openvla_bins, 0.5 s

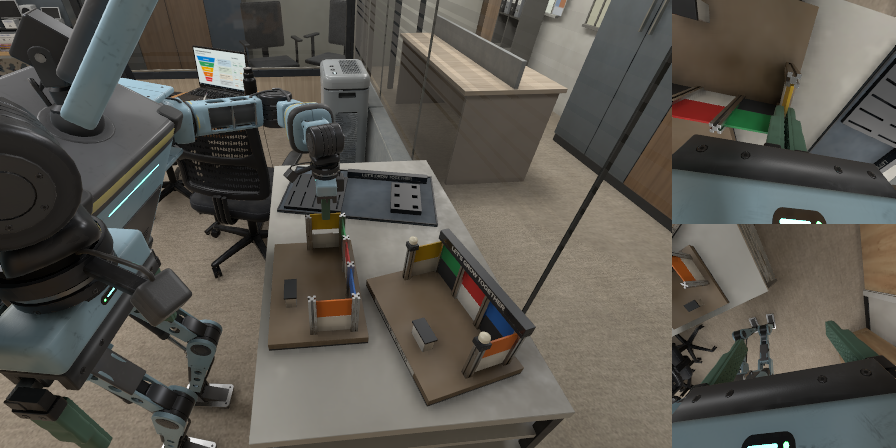R -188 130 320, 0 77 64, -9 64 -77, 110. L -27 -27 906, -1 77 64, -9 -63 77, 3. Base. Camera 699, 1 -77 -63

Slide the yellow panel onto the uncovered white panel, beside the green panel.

128 128 128 128 128 128 255 128 137 136 128 128 128 0 128 128 128
